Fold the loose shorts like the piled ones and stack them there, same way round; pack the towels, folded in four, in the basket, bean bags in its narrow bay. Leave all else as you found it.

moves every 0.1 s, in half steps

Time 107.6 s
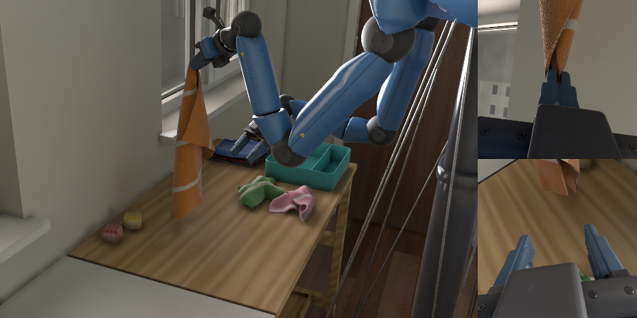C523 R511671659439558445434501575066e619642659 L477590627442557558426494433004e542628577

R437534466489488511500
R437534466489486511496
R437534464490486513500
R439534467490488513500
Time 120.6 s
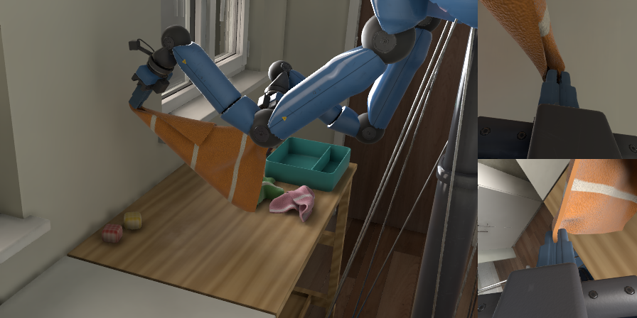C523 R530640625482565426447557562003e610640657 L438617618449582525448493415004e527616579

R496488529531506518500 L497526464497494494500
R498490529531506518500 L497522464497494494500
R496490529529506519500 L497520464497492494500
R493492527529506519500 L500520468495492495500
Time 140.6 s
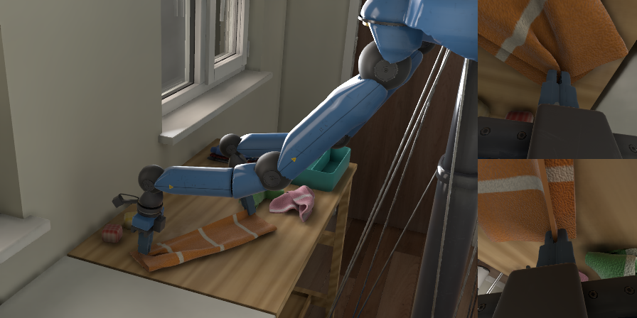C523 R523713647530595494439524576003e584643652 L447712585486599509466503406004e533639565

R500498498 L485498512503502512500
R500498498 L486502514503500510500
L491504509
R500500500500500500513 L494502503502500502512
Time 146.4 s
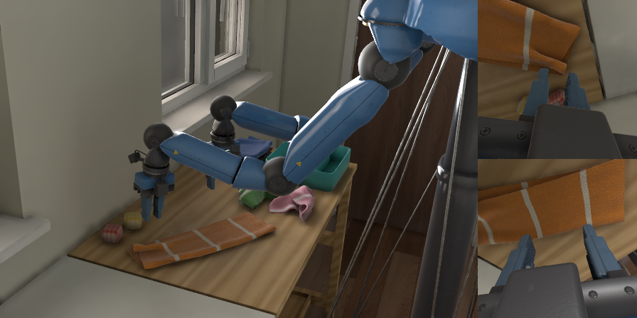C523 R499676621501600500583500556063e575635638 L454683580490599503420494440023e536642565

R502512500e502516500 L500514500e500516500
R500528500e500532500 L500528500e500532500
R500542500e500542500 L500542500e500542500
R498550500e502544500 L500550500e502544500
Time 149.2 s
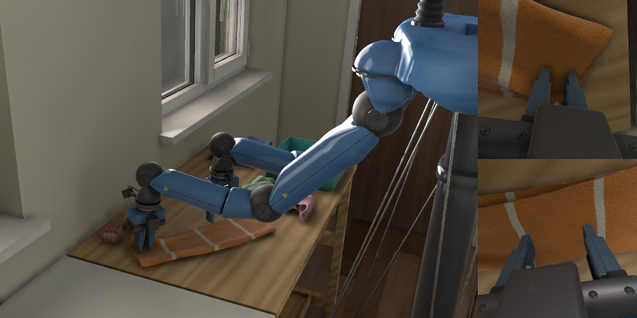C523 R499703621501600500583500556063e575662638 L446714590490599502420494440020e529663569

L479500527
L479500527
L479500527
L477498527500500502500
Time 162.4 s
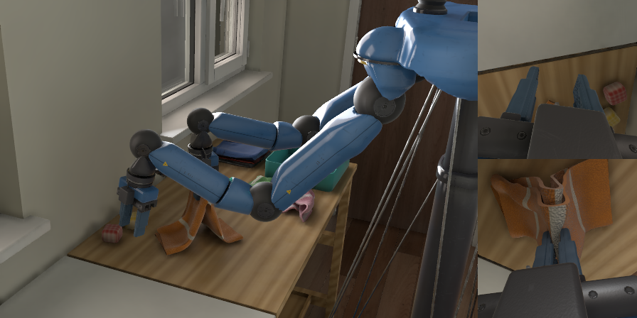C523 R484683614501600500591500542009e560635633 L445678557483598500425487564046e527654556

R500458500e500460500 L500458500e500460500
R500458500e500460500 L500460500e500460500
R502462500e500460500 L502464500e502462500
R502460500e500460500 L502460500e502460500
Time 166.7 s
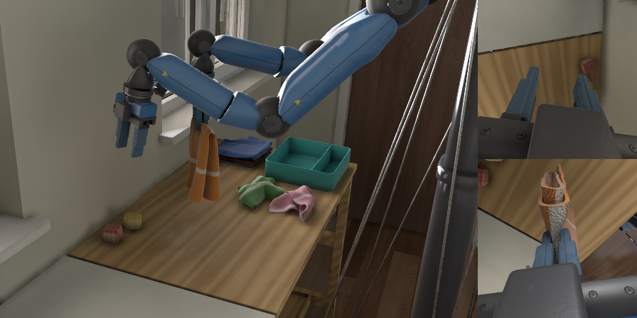C523 R484631614501600500591500542009e560582634 L445626557483598500425487564046e528601556

R505504536500496500500 L507504505498516500500
R507508556500494500500 L511508509496522502500
R507510570500492500500 L516512512496528502500
R508510578500492500500 L518514514496532501500
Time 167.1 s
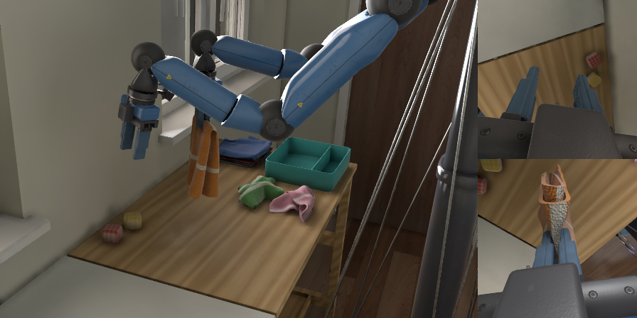C523 R485632625500600500589500546009e562586639 L447628558482598501436488576046e531603556

R510510577502492500500 L516512516496532501500
R512508575502492500500 L518514516496532502500
R513508573500492500500 L520514514496532502500
R516508575500490500500 L522514513496530502500
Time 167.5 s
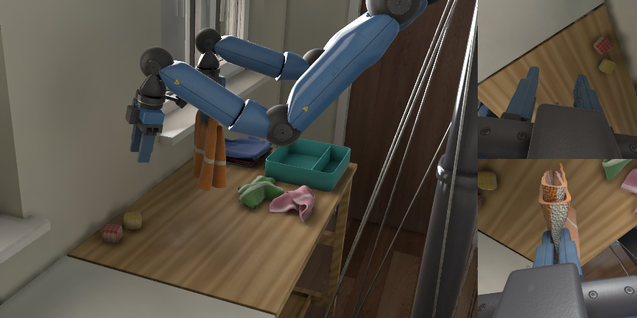C523 R487635642500600500586500551009e565591647 L451631562481598502457490590046e535606557

R518508574500490500500 L520514516494530503500
R519508572500492500500 L522516517494532501500
R521506572502492500500 L523514519496532501500
R525506571502490500500 L525516519496532501500
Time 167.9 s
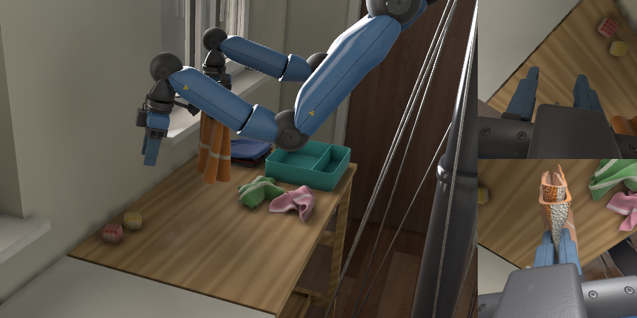C523 R491636658500600500583500556009e569595655 L455635565480598503480493598046e540610558

R525506569500490500500 L525516519496532502500
R527506569500492500500 L527516519496530502500
R529504569500490500500 L525516519496530501500
R529504571500490500500 L527516521496532501500
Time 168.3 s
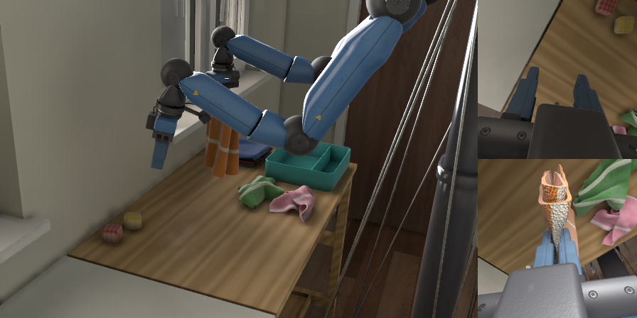C523 R497638674500600500579500561009e573599662 L461639570480598505504496600046e546613559

R529504571500490500500 L529516521496532501500
R529506571502490500500 L531518522496532501500
R529506571502490500500 L531520524496532501500
R529504571500490500500 L534520526496530501500
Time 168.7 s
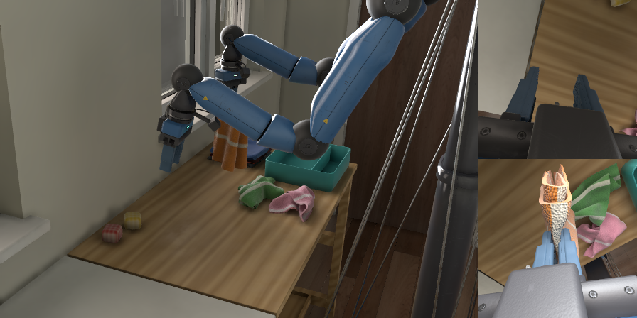C523 R503639690500600500575500567009e578601668 L467643575481598507529499596046e552616560

R531502571500490500500 L538520525496530501500
R531502569500492500500 L538520527496532501500
R531502569500492500500 L538520527496532501500
R531502569502490500500 L540522527496532501500
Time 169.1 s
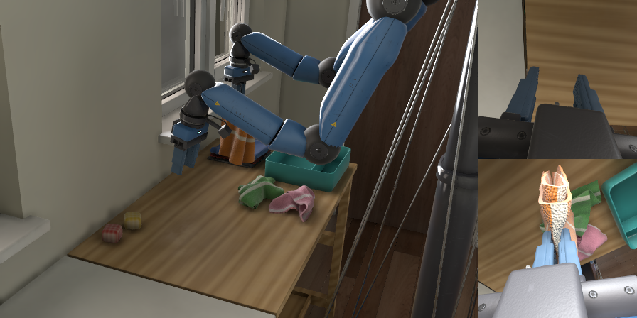C523 R510640705500600500570501571009e581602675 L475647581482598508551502586046e559618561

R533502566502490498500 L540522527496532501500
R535502566500490498500 L540520529496530501500
R535500566500490500500 L540520531496530501500
R539500566500490500500 L538520531498532500500
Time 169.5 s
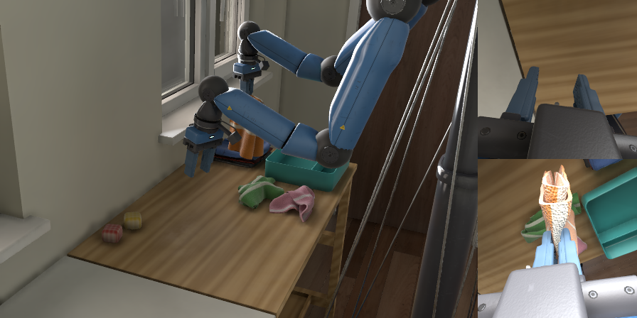C523 R516641718500600500566500575009e584602682 L483652587483598509568505574046e567620561

R542500563500492500500 L536520530498532500500
R546500561502492500500 L536520530496532501500
R550500560502490500500 L534518532496532501500
R552500558500490500500 L534516530496532501500
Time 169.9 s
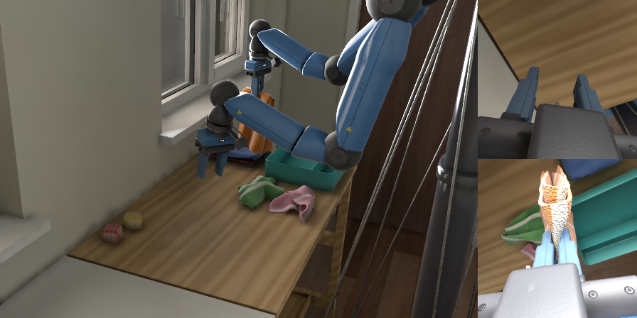C523 R527641734500600500561500580009e589603687 L492657594486598510585507552046e572622561

R553500556500492500500 L532516530498530502500
R555500555500492500500 L530516530498530502500
R557500553500490500500 L532516530498532502500
R557500551500490500500 L532514532498532502500
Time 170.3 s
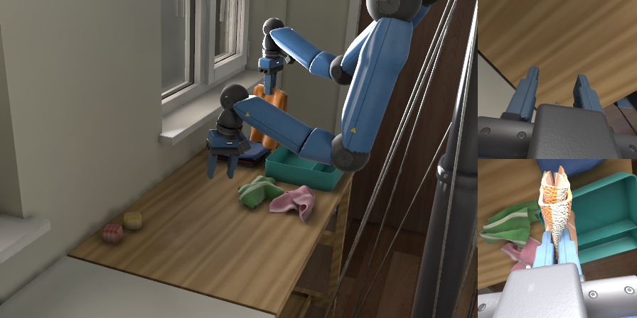C523 R538641745500600500556500583009e594603692 L498660600486598511594509533046e577622561

R557502551502490500500 L530514532498532502500
R559502549502492500500 L528516533498532502500
R558500545500492498500 L530516532498532502500
R558500543500490498500 L530514532498532502500
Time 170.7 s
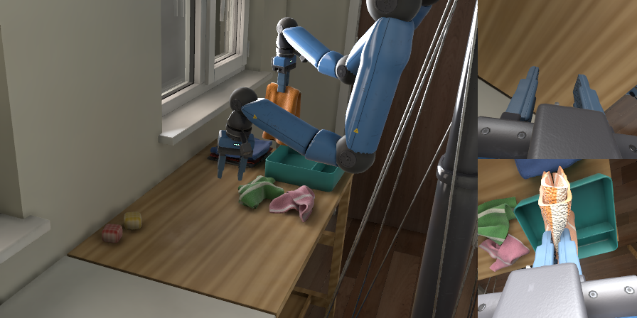C523 R552642757500600500551500586009e600604697 L506664609488598513599512505046e579623560

R560502541500490500500 L528514533498532502500
R565502536500490500500 L528514533498532502500
R569502532500490500500 L528514533498530502500
R572502529502490500500 L528512533498530502500
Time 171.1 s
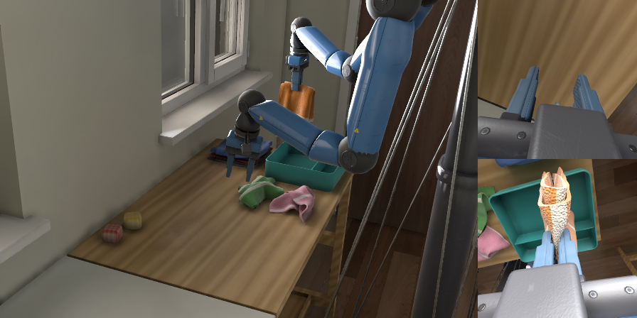C523 R566642766500600500545500590009e606605700 L512667616489598514597513481046e581623560

R572502527502490500500 L526512533498530502500
R557500521500492500500 L522510527498526502500
R540500513500494498500 L514506518498518502500
R521500507 L507502509500508500500
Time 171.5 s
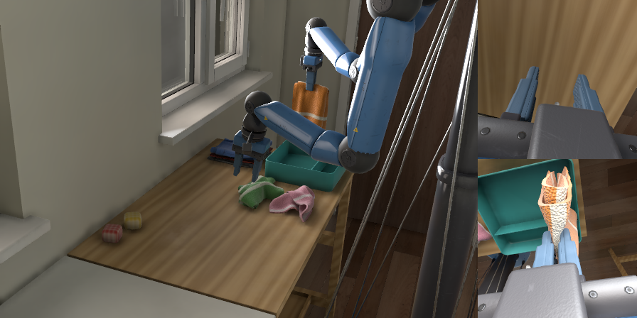C523 R579643771500600500540500592009e612606701 L517669622490599514592515463046e581623561

R506500501
hold
R500498498500498500500
hold
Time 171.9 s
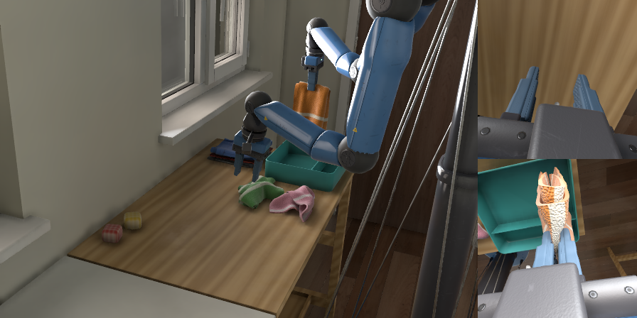C523 R580643771500600500539499592009e612606701 L517669622490599514591514462046e581623561

hold
hold
hold
hold
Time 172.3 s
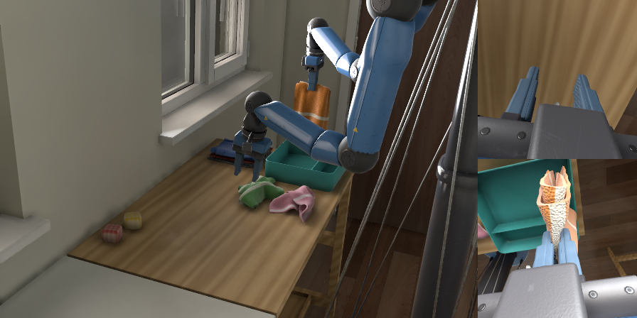C523 R580643771500600500539500592009e612606701 L517669622490599514591514462046e581623561

hold
hold
hold
hold
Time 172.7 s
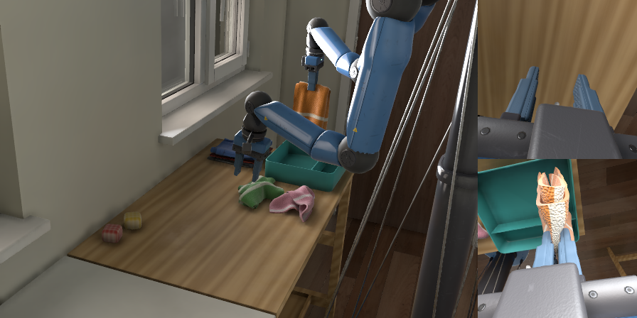C523 R580643771500600500539500592009e612606701 L517669622490599514591514462046e581623561

hold
hold
hold
hold
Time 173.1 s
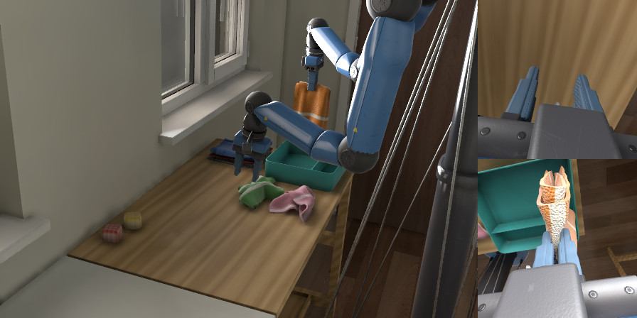C523 R580643771500600500539500592009e612606701 L517669622490599514591514462046e581623561

hold
hold
hold
hold
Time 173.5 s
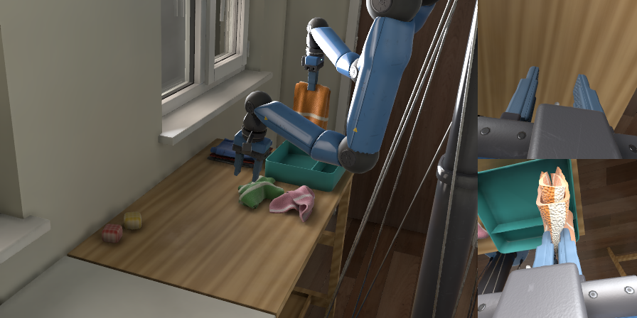C523 R580643771500600500539500592009e612606701 L517669622490599514591514462046e581623561

hold
hold
hold
hold
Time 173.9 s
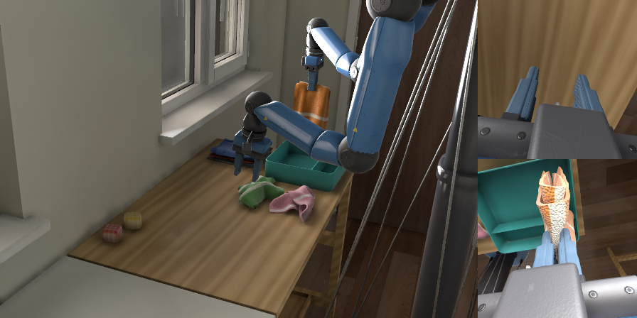C523 R580643771500600500539500592009e612606701 L517669622490599514591514462046e581623561

hold
hold
R501510504
R503522510
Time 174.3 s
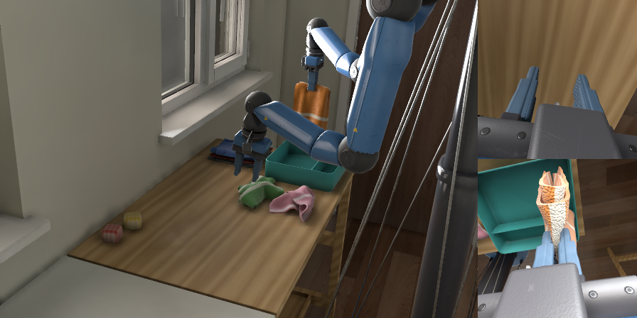C523 R580643771500600500539500592009e612606701 L517669622490599514591514462046e581623561

R503532512
R504540514
R503546512
R503548506
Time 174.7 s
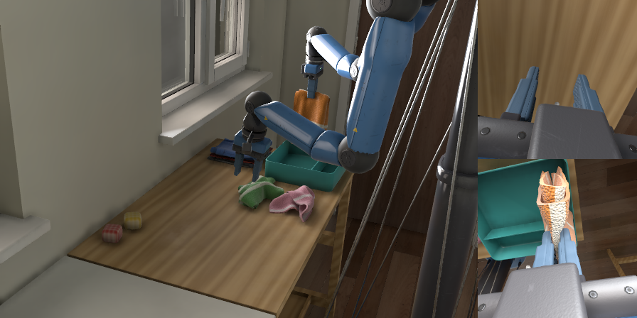C523 R581652774500600500539500592009e613605702 L517669622490599514591514462046e581623561

R500548502
R500548498504498499500
R497544492506498499500
R494538485508498497500
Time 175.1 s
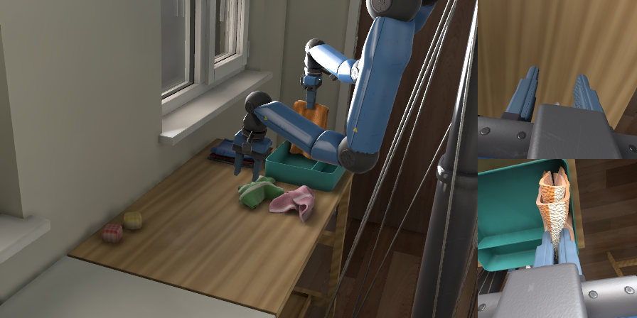C523 R580663774501600502539498592009e613607700 L517669622490599514591514462046e581623561

R491534475508498497500
R486532468510500497500
R486530466509500495500
R486530466509498495500
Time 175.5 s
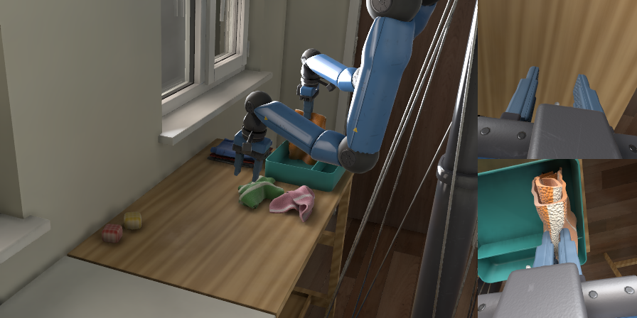C523 R578671767504600508539491592009e613611692 L517669622490599514591514462046e581623561

R486528468510498497500
R486530468510500497500
R486530468510500497500
R488530467510500497500
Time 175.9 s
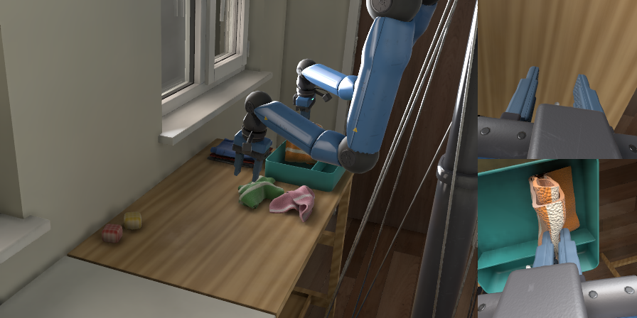C523 R575678760506599515538484591009e614615684 L517669622490599514591514462046e581623561

R488530467508500497500
R486532468506500497500
R486532468506500497500
R488534467506500497500
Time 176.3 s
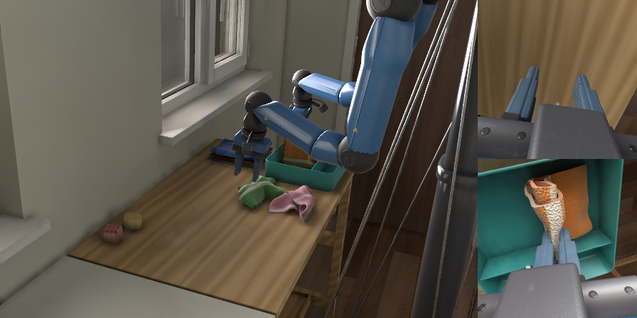C523 R572685753508598519538479590009e615617678 L517669622490599514591514462046e581623561

R488532469506500499500
R488532469506500499500
R488532467506500497500
R486532470506500497500
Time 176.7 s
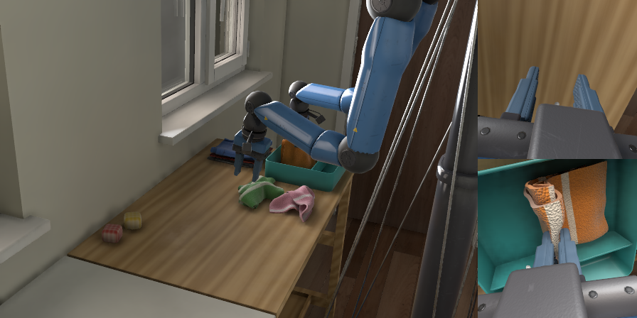C523 R569692746509597523538475589009e615618674 L517669622490599514591514462046e581623561

R486534470
R488534467
R488534467502500500500
R486534470
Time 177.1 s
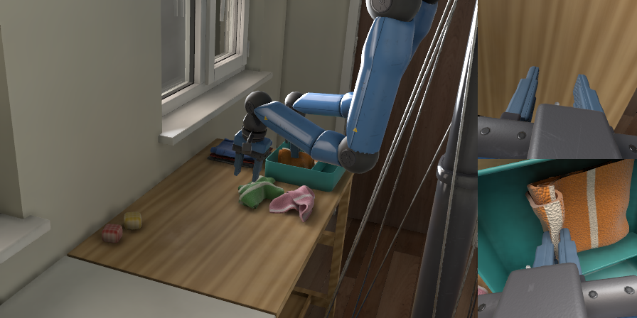C523 R566700739510596524538474589009e615619672 L517669622490599514591514462046e581623561

R486532470504500499500
R488532469
R491526475
R492518483
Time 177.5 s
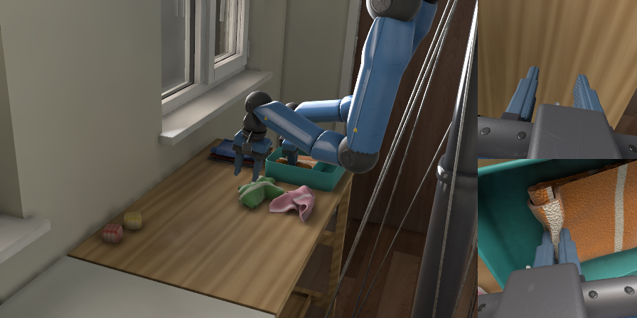C523 R563707732510596526538472588009e613619670 L517669622490599514591514462046e581623561

hold
R500502498
hold
hold
R498500500500500498513
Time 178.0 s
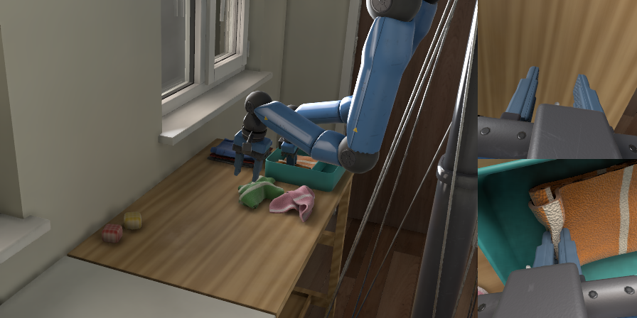C523 R563708731510596526538473588009e613619670 L517669622490599514591514462046e581623561

R496502499500500498527
R496502497
R497502494502500500531
hold
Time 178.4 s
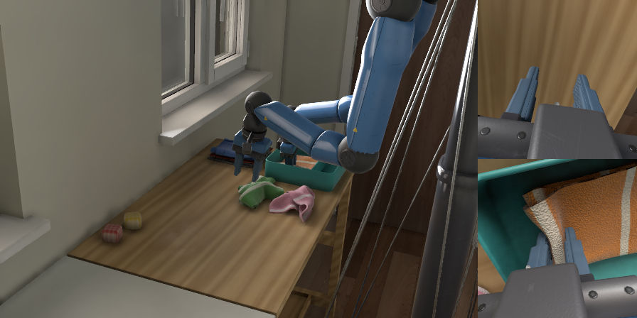C523 R562709731511596525538473588021e612619670 L517669622490599514591514462046e581623561

R499500496
hold
hold
hold
R500496500
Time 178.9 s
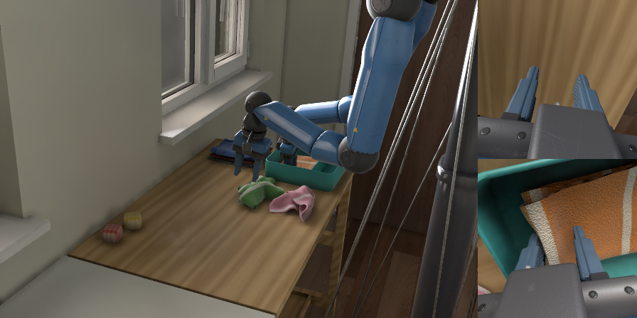C523 R562709730511596526538472588040e612619670 L517669622490599514591514462046e581623561

R499482496498500500500
R497468492
R494452487496500502500
R494438483494500503503
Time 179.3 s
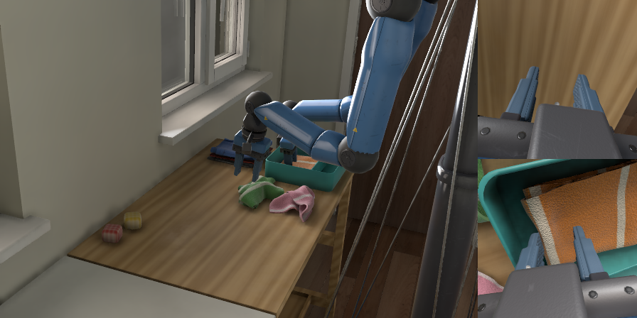C523 R561702729510597524538474589040e615620668 L517669622490599514591514462046e581623561

R495434478490500503500
R498436472487500506504
R504438467485500506500
R509438463485500506500
